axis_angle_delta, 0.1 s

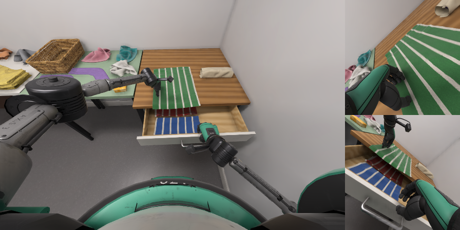R 349 -140 817, 21 1 -98, 98 3 21, 18, tips 15 31 124, 21 65 125, 4 64 125, -13 61 122, -28 64 110. L 660 94 815, 1 0 -100, -100 2 -1, 45, tips 15 -17 124, 22 -77 125, 4 -77 125, -12 -77 122, -28 -79 109. Base. Head 0 52. Camera 102 0 1349, 57 0 -82, 0 -100 0

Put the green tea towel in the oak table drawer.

right position: 2.6 -0.1 0.4; rotation: 0.01 1.00 0.04 5.1; gripper: 1.2; thumb: 0.0 0.4 0.0; index: 0.0 -0.3 0.0; middle: 0.0 -0.4 0.0; ring: 0.0 -0.4 0.0; little: 0.0 -0.4 0.0
left position: 0.0 0.0 -0.2; rotation: -0.20 0.97 0.13 0.3; gripper: 4.6; thumb: 0.0 0.0 0.0; index: -0.1 0.0 0.0; middle: 0.0 -0.2 0.1; ring: 0.0 0.0 0.0; little: 0.0 0.0 0.0
base: 0.0 0.0 0.0
